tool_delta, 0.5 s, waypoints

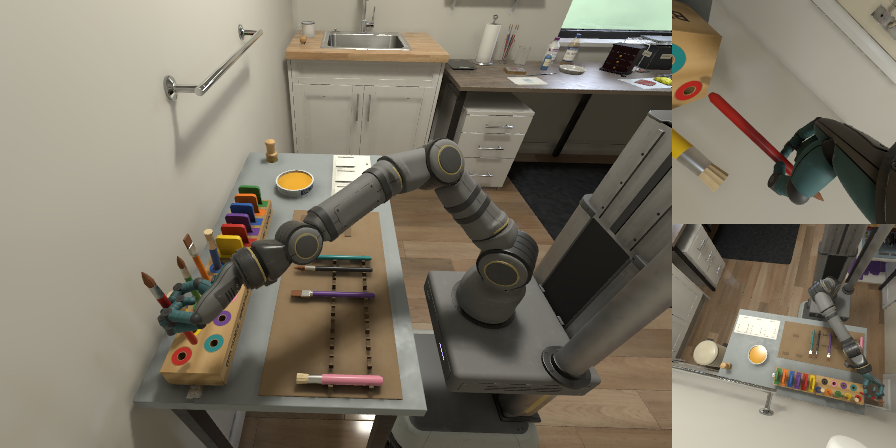R -243 386 255, -99 11 3, -3 0 -100, 2, tips 14 28 90, 15 47 92, 5 38 53. Base. Camera 577, 1 66 75, 100 -1 0

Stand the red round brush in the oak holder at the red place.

R515506524499492502498t500505498i501494497m500500500
